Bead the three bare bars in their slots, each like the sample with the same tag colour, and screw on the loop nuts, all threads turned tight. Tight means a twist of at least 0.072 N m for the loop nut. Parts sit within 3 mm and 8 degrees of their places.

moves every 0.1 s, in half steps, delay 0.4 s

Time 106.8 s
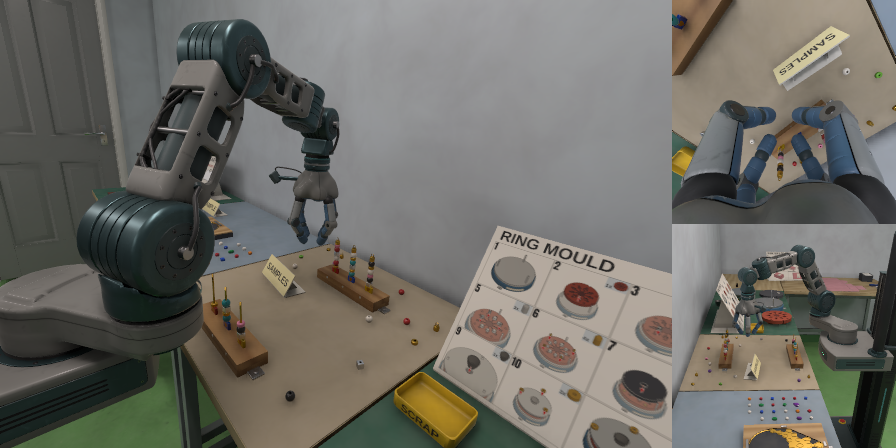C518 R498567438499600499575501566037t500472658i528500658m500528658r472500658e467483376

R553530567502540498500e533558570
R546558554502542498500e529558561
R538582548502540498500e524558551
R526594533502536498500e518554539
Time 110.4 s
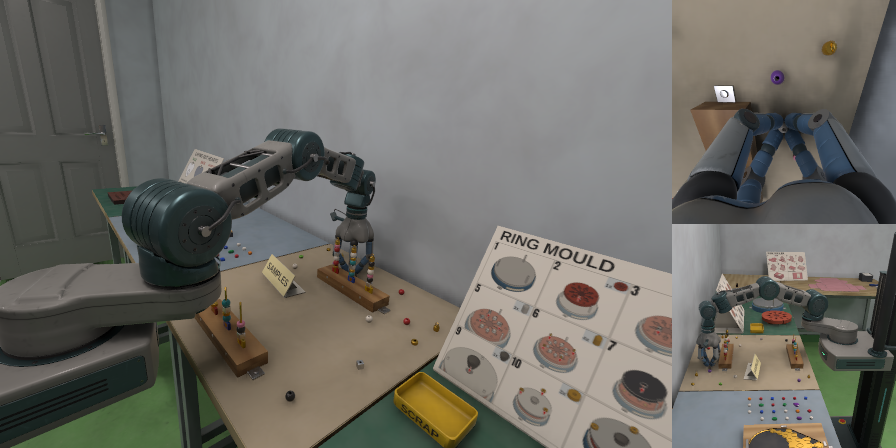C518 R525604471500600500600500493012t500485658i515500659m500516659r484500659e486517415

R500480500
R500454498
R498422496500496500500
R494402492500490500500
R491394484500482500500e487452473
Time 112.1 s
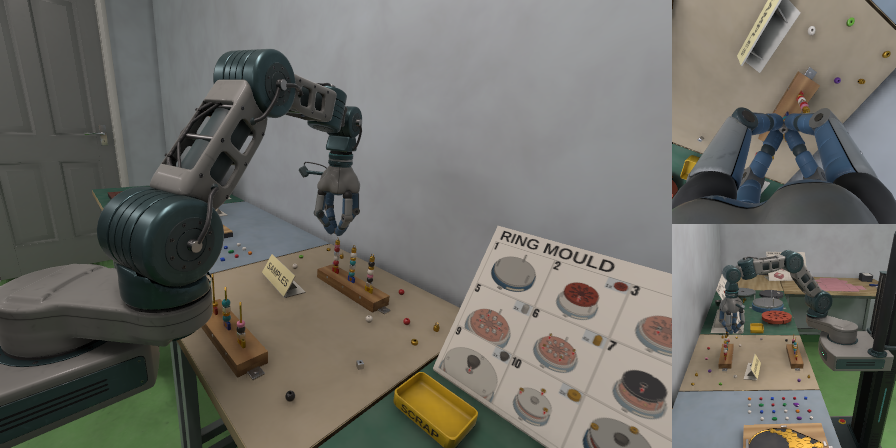C518 R509565445501600501588499548011t500485657i515500658m500515658r485500658e473487384

R441506401498460502500
R442506403500460502500
R442508403500460502500
R440510403498460502500
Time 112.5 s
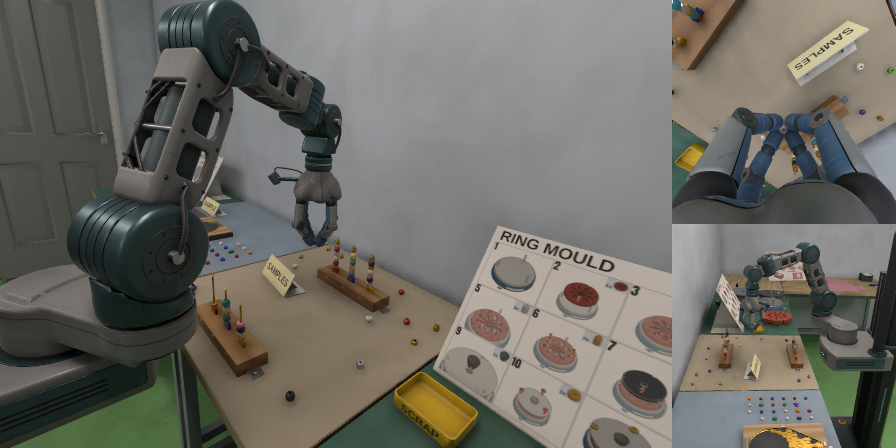C518 R497565424501600501570499572011t500485657i515500658m500515658r485500658e463478364

R440510403498460500500
R444514407498460500500
R448516411498462502500
R457518430498470502500
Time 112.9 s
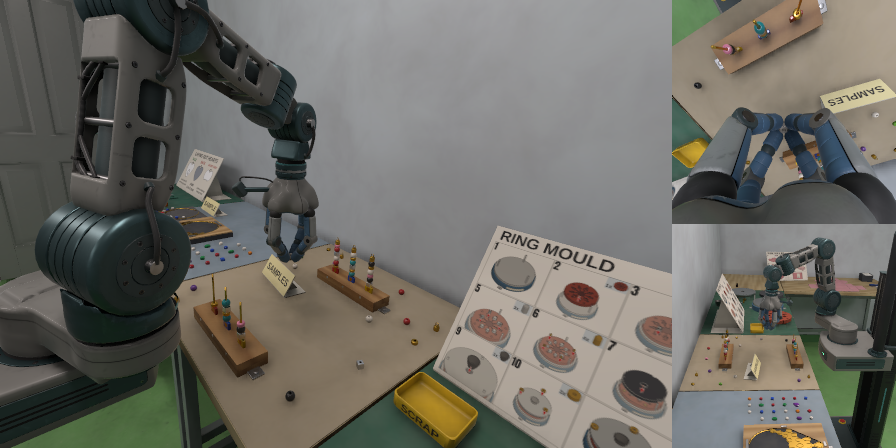C518 R484567404500600501546499589011t500485657i515500658m500515658r485500658e453473344

R468518448498478502500e470500465
R483518473498488502500
R493514488500494502500
hold
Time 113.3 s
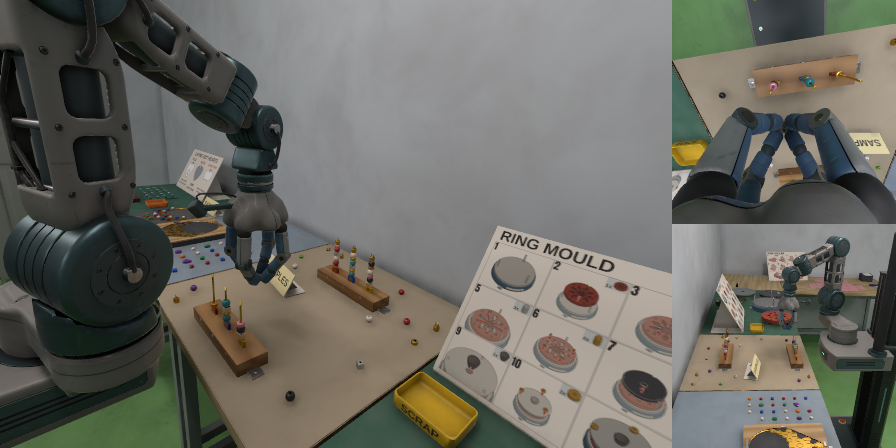C518 R471570382501600501516499599011t500485657i515500658m500515658r485500658e441472323

hold
hold
hold
R500506502
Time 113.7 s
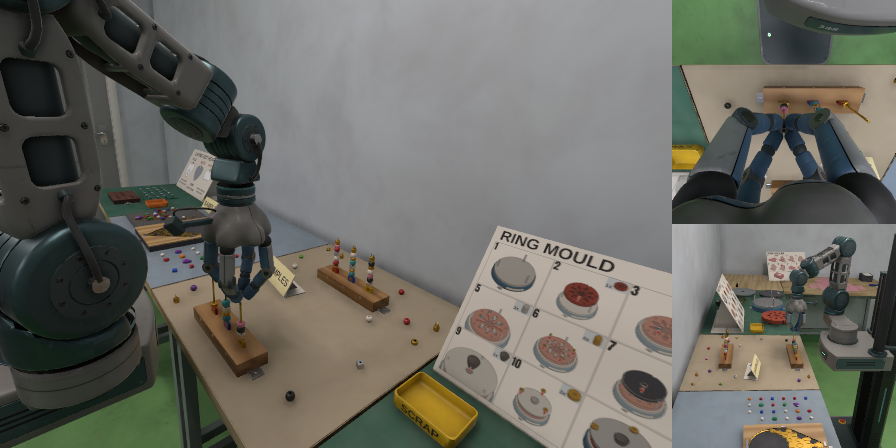C518 R468573377500600500507500600011t500485657i515500658m500515658r485500658e439472321

R498512502
R498516502
R500516500
R500528500t500503499i493500496
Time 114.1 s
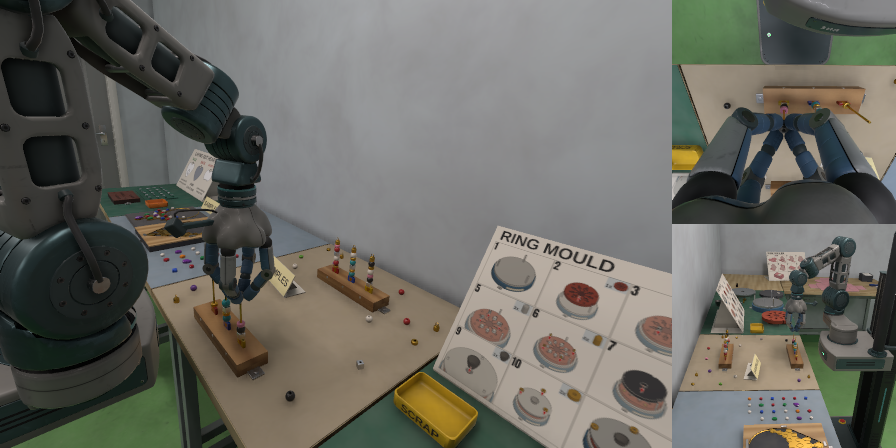C518 R468573377500600500507500600011t500485657i515500658m500515658r485500658e439472321

R500538500
R500540500e505504528
R500534500e501506526
R498520500
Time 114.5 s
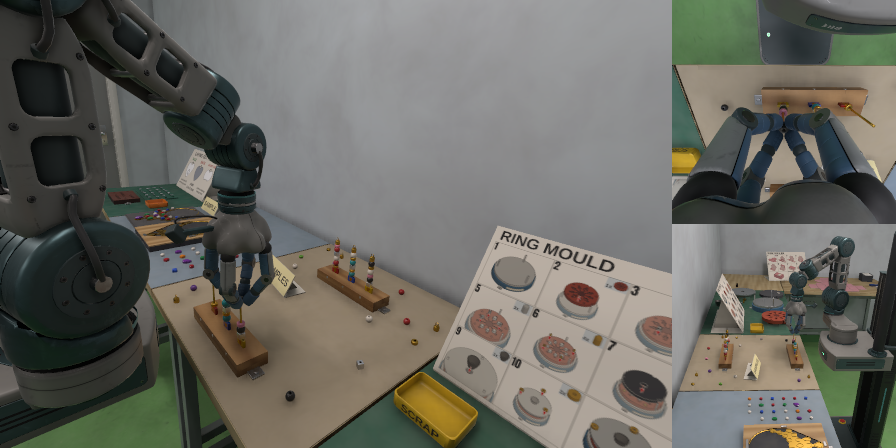C518 R468576377500600500507500600011t500485657i515500658m500515658r485500658e440472323

hold
R500502500
hold
Rt500502499i495500498m500495498r505500498
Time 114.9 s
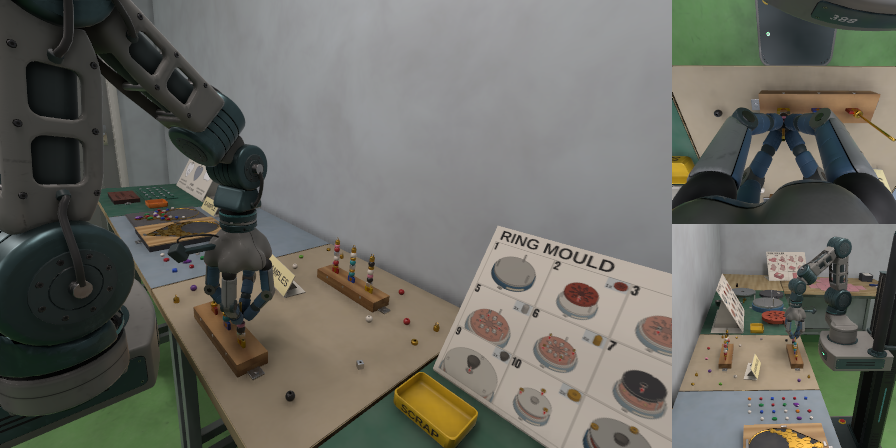C518 R468584377500600500507500600011t500485657i515500657m500515658r485500658e441473329

Rt500501499i498500499m500498499r502500499
R500502500t500499500i501500500m500501500r499500500
R500500500t500497500i503500500m500503500r497500500
R500496500t500495500i505500500m500505500r495500500
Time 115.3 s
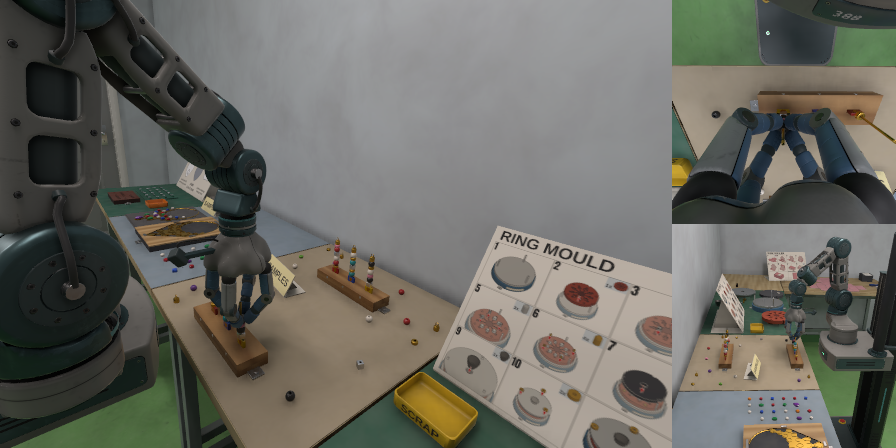C518 R468585377500600500507500600011t500485657i515500657m500515658r485500658e442473329

R500476500t500487500i513500500m500514500r486500500
R500454500t500490500i511500500m500511500r489500500
R502446502r493500500
R510448506i503500500
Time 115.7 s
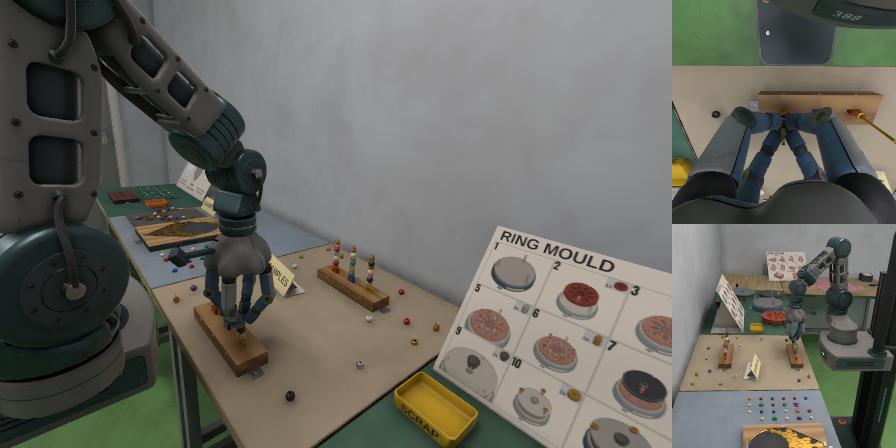C518 R468585377500600500507500600015t500483657i517500657m500517658r483500658e442473329

R529458521
R548466538498498500500
R568470553
R581470560500498500500
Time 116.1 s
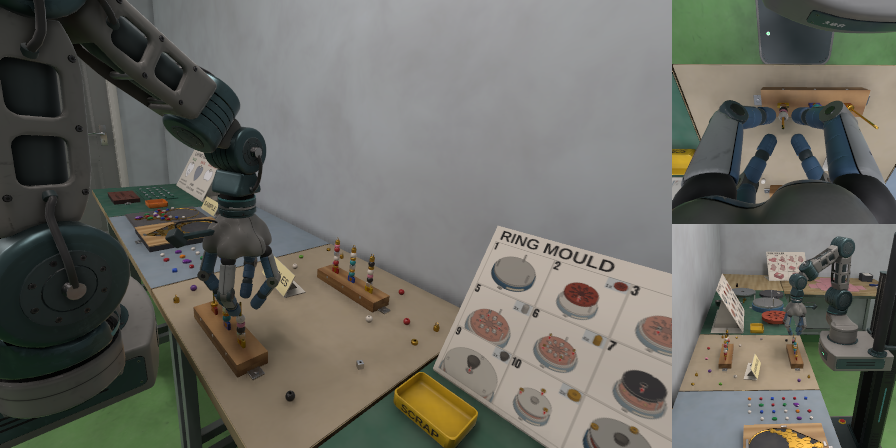C518 R468576377500600501507499600037t500472657i528500657m500528658r472500658e439472324

R587472564
R587476566500498498500
R587480566
R587482566500498498500
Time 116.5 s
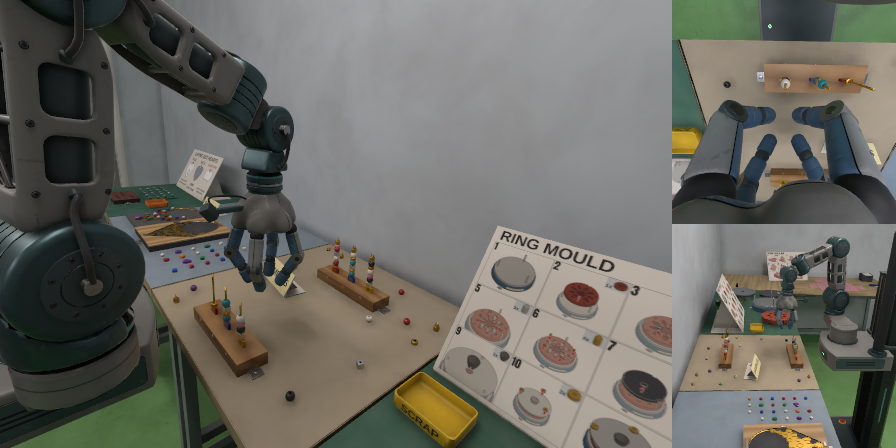C518 R480568386500600500506500600037t500472657i528500658m500528658r472500658e443472329

R589486566e561528569
R589488566500498498500e561536567
R589494566e561534569
R589498566502498498500e565532573
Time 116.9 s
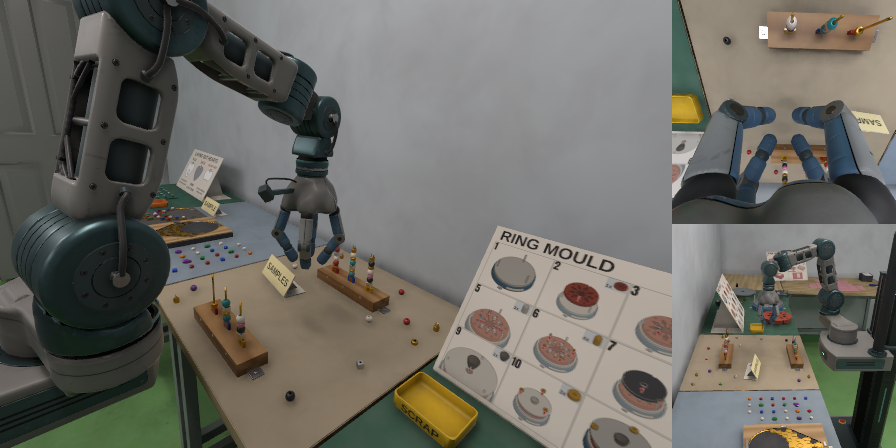C518 R498563399499600500505500600037t500472657i528500658m500528658r472500658e456475343

R589506568e565540573
R589510566500498498500e564548577
R587518566500498498500e562554577
R585528566e562560577
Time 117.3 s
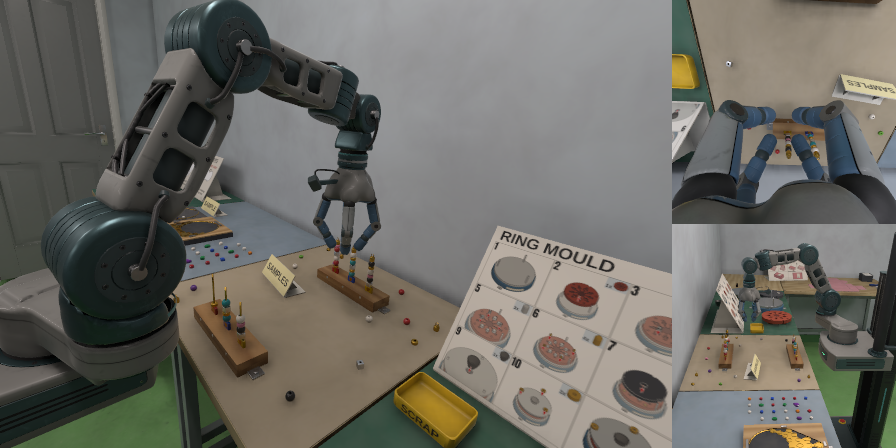C518 R520561415499600500503500600037t500472657i528500658m500528658r472500658e473483363

R583540562502498496500
R579552560502498496500
R570568553
R558582547500498498500
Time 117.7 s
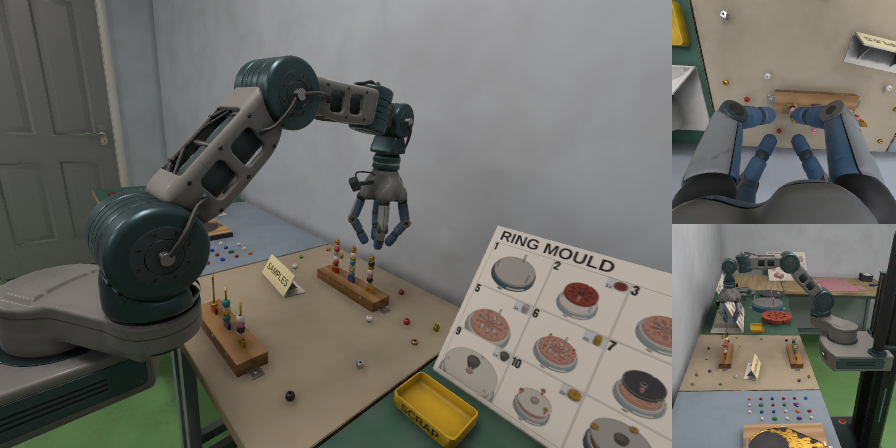C518 R536564428499600499502501600037t500472657i528500658m500528658r472500658e484492375

R544592534
R531594523
R517580513502498496500
R506560506e506532502
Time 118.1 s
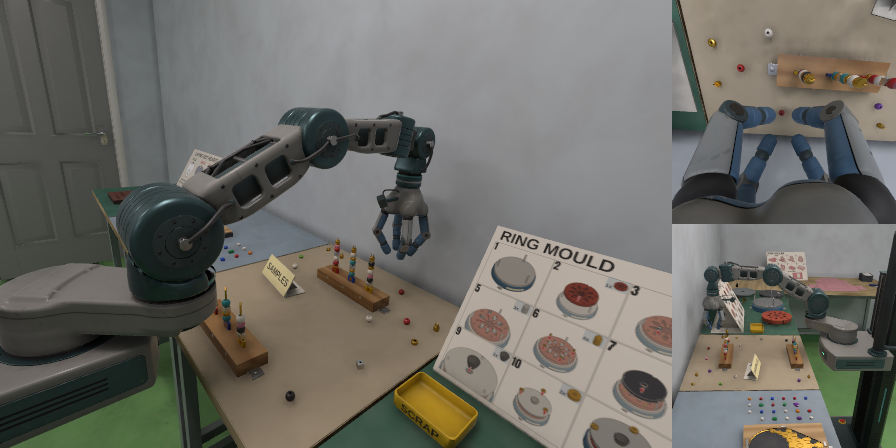C518 R552576439499600500501500600037t500472657i528500658m500528658r472500658e496507391

R502536502500498498500e500520500
R500520500
R500510500
hold
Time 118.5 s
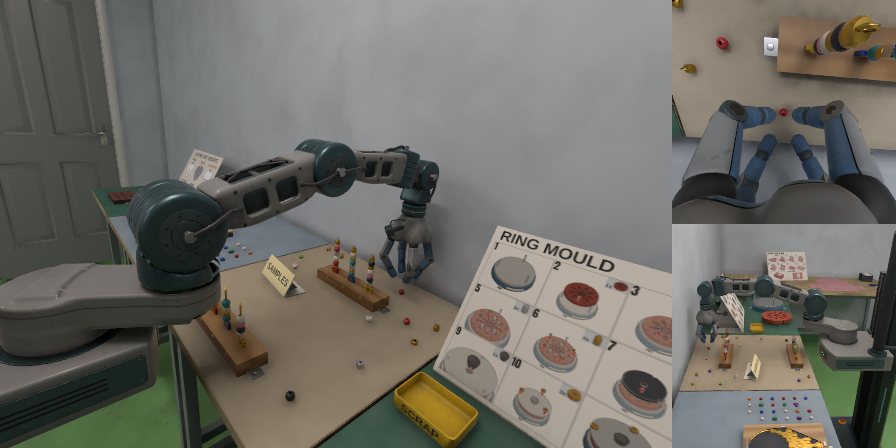C518 R558594444499600500499500600037t500472657i528500658m500528658r472500658e501520399

hold
hold
R498512500
R498524500
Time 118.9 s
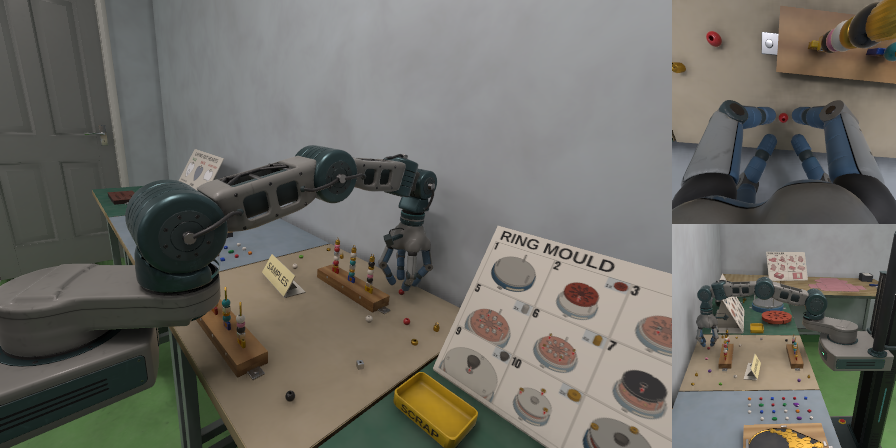C518 R558598444500600500499500600037t500472657i528500658m500528658r472500658e502523399

R500530500
R500526500
R500518500
R500510500
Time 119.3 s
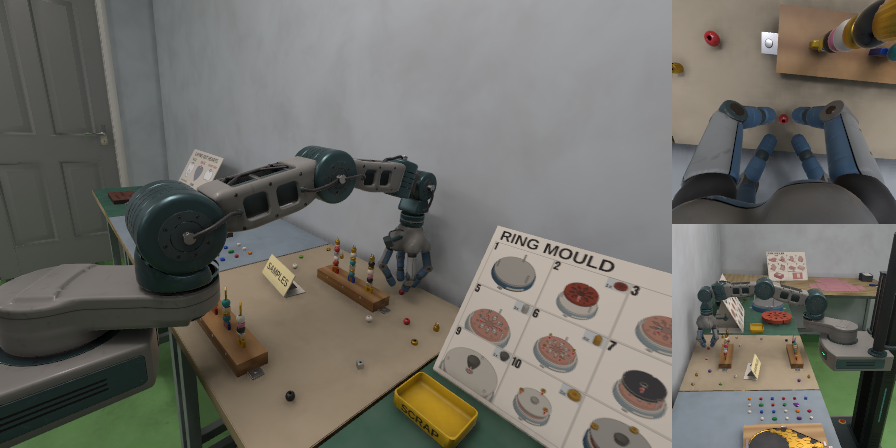C518 R557600444500600500499500600037t500472657i528500658m500528658r472500658e502524399

hold
hold
Rt500505500i495500500m500495500r506500500
hold
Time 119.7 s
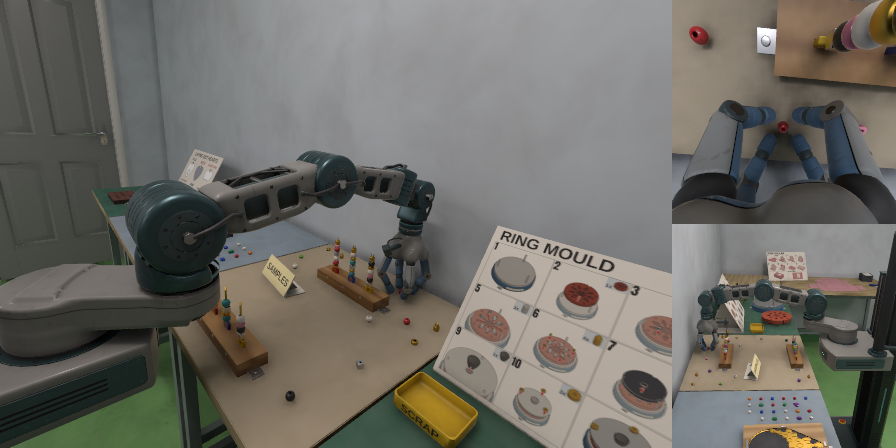C518 R557604444500600500499500600037t500472657i528500658m500528658r472500658e502525400

Rt500505500i495500500m500494500r506500500
Rt500505500i495500500m500494500r506500500
Rt500505500i495500500m500494500r506500500
Rt500505500i495500500m500494500r506500500
Rt500505500i495500500m500494500r506500500
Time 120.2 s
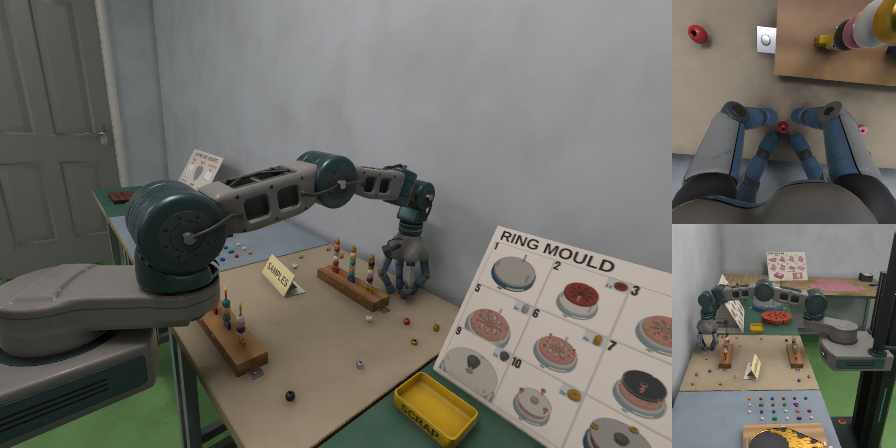C518 R558604444500600500499500600031t500475657i525500658m500525658r476500658e502526400

Rt500505500i495500500m500494500r506500500
Rt500505500i495500500m500494500r506500500
Rt500501500i497500500m500499500r502500500
Rt500503498i495500497m500494497r506500497
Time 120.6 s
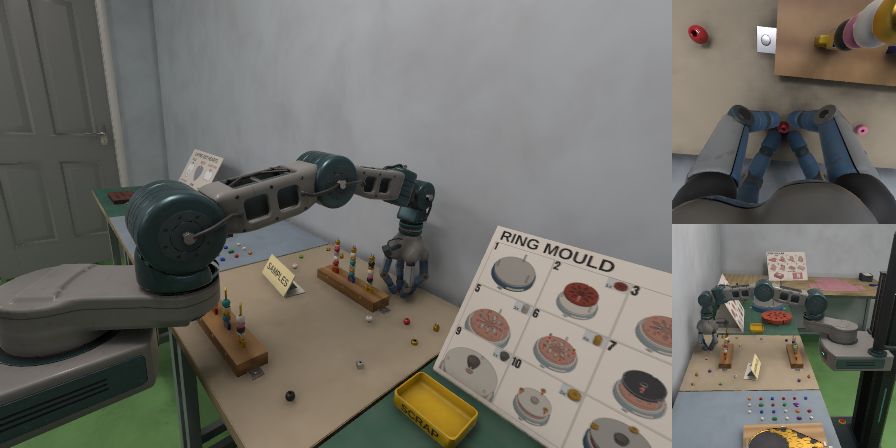C518 R558604444500600500499500600019t500481657i520500658m500519658r482500658e502526400

Rt500504497i493500496m500492495r508500495
hold
Ri494500497m500493496r507500496
hold
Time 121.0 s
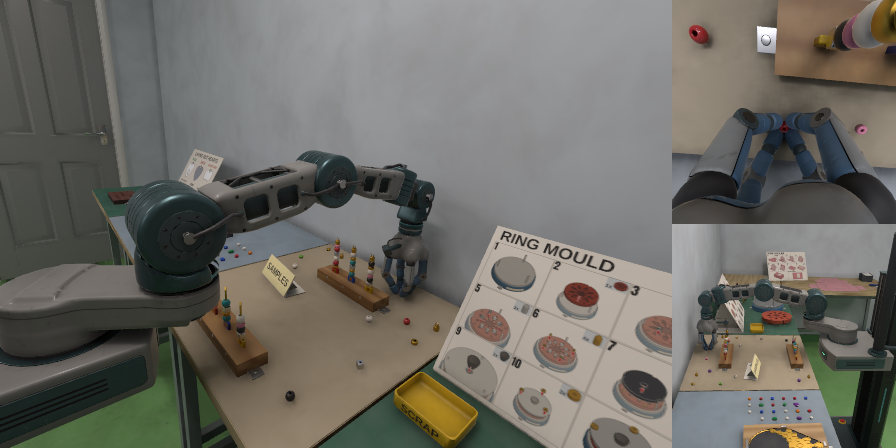C518 R558604444500600500499500600012t500484658i516500659m500515659r485500659e502525400

Rm500494497
hold
R500496500
R500478500
R498454500
R492426496502502500500
